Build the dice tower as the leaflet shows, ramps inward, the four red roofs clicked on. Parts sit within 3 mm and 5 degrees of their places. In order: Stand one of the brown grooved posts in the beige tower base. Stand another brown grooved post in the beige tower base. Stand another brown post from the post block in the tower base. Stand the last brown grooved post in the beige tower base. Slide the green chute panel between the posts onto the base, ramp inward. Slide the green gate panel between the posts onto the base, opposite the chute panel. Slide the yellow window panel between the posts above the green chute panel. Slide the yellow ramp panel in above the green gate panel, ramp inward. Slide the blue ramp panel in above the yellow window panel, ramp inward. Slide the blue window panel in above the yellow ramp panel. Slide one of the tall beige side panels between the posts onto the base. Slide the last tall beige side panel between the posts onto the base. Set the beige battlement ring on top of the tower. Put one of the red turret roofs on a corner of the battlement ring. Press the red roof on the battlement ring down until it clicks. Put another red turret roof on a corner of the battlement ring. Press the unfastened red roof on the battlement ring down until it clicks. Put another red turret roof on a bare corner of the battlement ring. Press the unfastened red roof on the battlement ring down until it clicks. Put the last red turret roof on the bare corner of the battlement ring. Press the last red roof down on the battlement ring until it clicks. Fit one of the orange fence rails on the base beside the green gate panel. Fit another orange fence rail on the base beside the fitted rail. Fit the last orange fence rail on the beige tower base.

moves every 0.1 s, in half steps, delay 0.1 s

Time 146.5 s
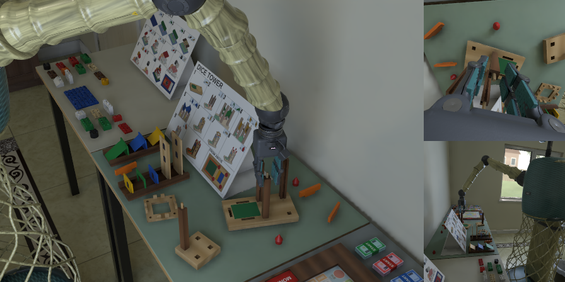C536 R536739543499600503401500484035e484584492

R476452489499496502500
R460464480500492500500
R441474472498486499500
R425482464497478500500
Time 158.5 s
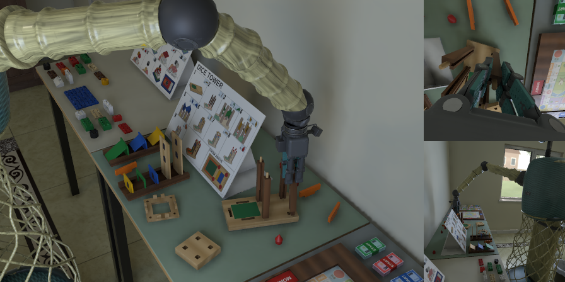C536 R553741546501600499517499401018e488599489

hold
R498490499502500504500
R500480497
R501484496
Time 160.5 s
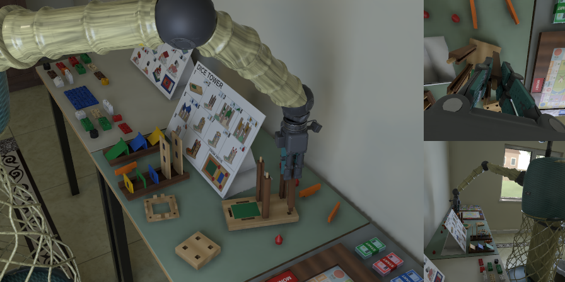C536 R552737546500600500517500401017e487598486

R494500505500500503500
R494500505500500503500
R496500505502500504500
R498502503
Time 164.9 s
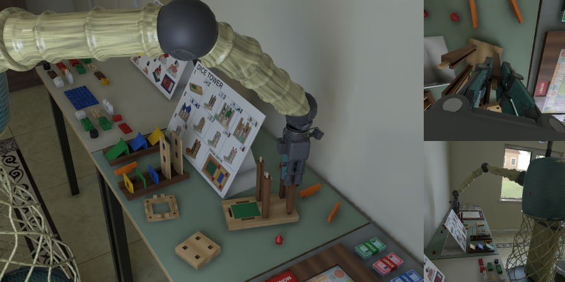C536 R553742546497600503516504401017e488603485

R499508502
R499508502
R499508502
hold
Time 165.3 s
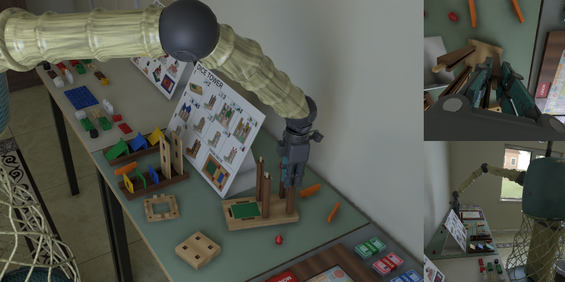C536 R553744546497600503516503401017e488604486

hold
hold
R497498500
hold
R498500499
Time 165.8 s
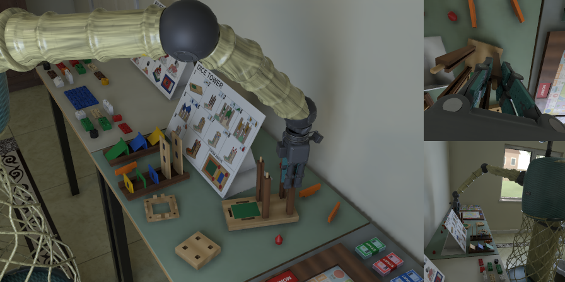C536 R553745546497600503517503401017e488605487

hold
hold
hold
R499498502498500499517
hold
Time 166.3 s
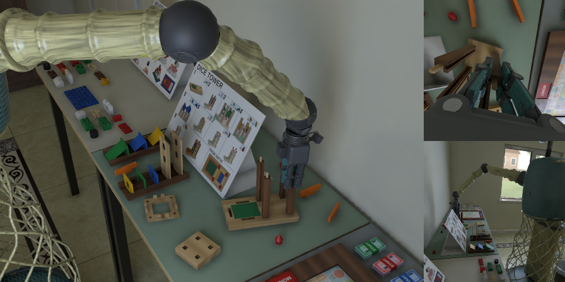C536 R553745546497600503516504401017e488605486

hold
hold
R498488499
R500468500
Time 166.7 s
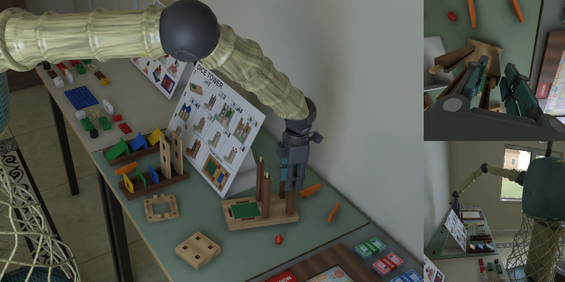C536 R553745546498600503517503401035e488605487

R499450502
R497436500
R494422501
R493410500
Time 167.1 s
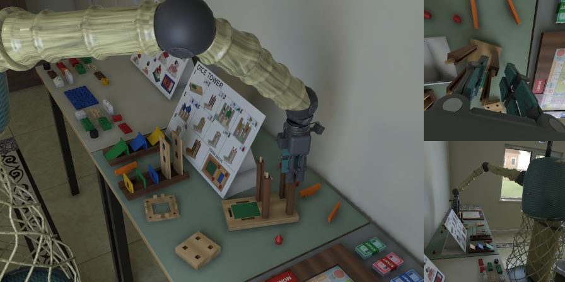C536 R553735545498600503517503401035e486600482

R486404499e473452465
R477402498498500499500
R470408497
R464420495497500500500
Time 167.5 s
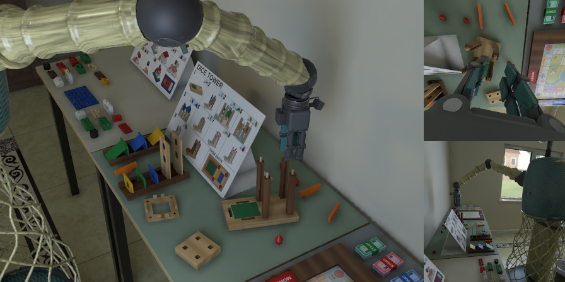C536 R551715545499600503517503401035e480590474

R464434495
R466448495497500500500
R471462496
R478474496
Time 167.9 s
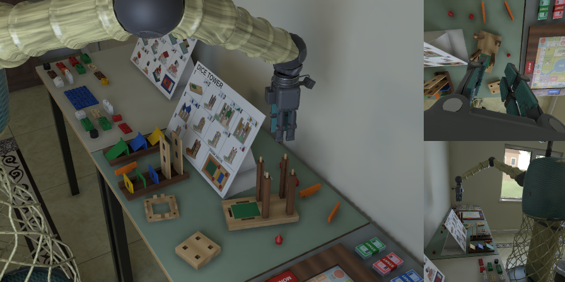C536 R543700544500600502517502401035e473583466

R485484497
R493492500
hold
hold
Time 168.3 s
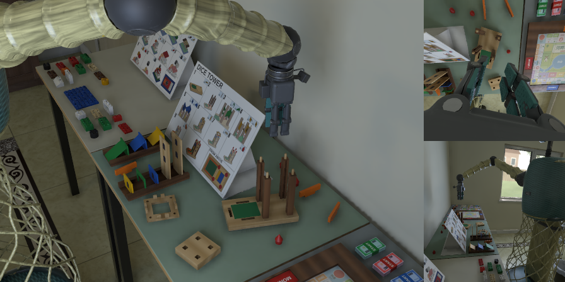C536 R540696543500600501517502401035e471580463

hold
hold
R500496503500496497500
R505494504498490493500
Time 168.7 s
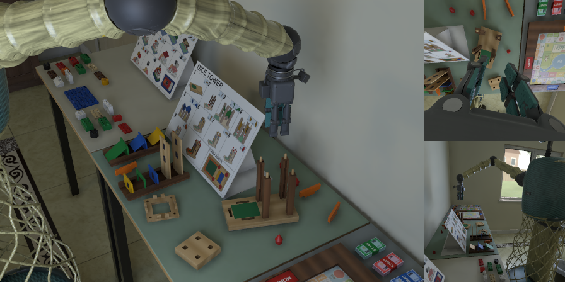C536 R540696543499600501517501402035e471580463

R508492506497484490500e499482512
R513490509497476488500e497476515
R518484513495470484500e497474518
R521480515493464480500e494470518
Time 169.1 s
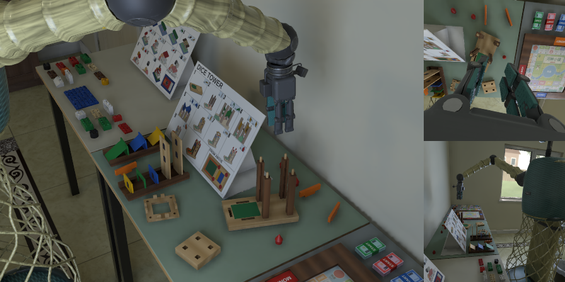C536 R543695544508600499532497405035e471577465

R523474519492456477500e493464522
R522472524491450476500e491458526
R523466529487444473500e490454530
R523462537484436471500e488452533
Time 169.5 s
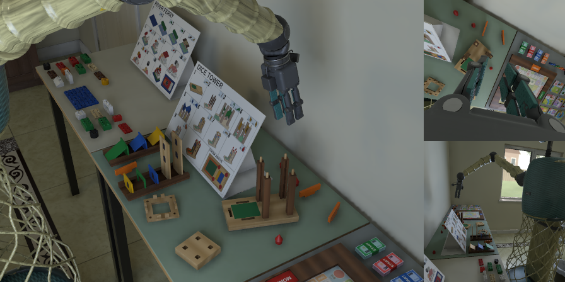C536 R548689549526597499561483422035e469570471

R521456545483430470500e486448539
R516452552480426470500e484446543
R512450558475424469500e482446544
R504450565473420470500e480444550
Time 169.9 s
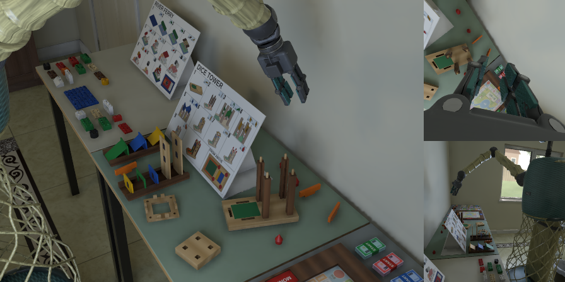C536 R553680559546588505585457468035e467559479

R495450571470416470500e476442552
R481452576468412469500e472444554
R470456577465410469500e471444556
R457462578461408472500
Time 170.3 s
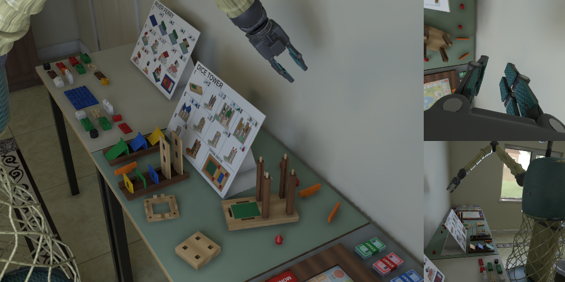C536 R551670575558579520571438535035e462546491

R446470577459406472500
R437478573457406474500
R427486563458406476500
R418494554457406478500
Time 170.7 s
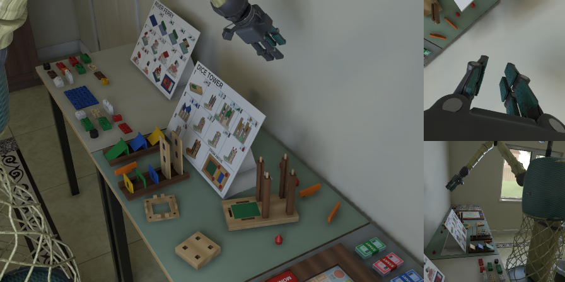C536 R540664589555575535520447582035e454534505

R412502542457408478500
R410508528457410481500
R409514515458412486500
R408516504458414489500
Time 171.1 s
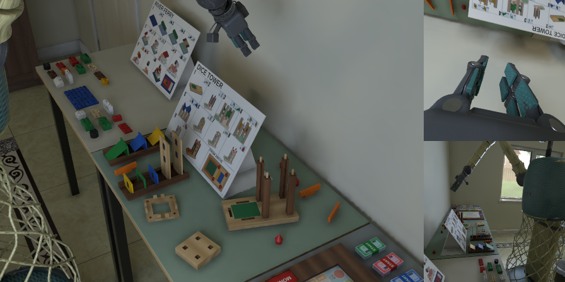C536 R519665599537582544443483580035e445525519

R412516492460418490500e455470561
R416516483462422492500e455474561
R423516476464428495500e457478558
R429514468466432499500e459482552
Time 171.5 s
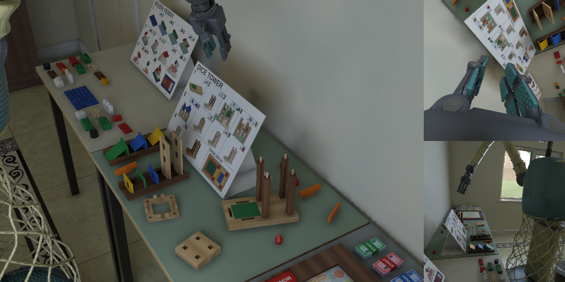C536 R502668597521591537408506539035e436518532

R440512463467438501500e463484547
R446508462472444501500e465488544
R453506463473452503500e468488541
R459502465475458504500e471492536
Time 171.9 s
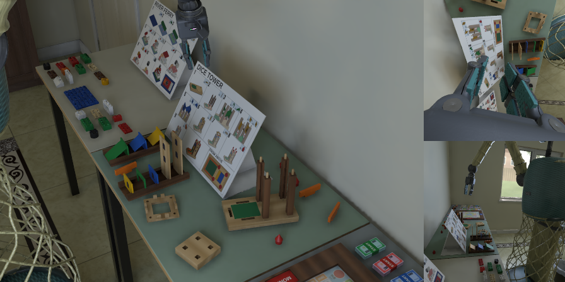C536 R486671588507598518402510484035e427514542

R467502468479464505500e475494531
R476500472484472505500e480496527
R482498477488478503500
R486498485490484503500
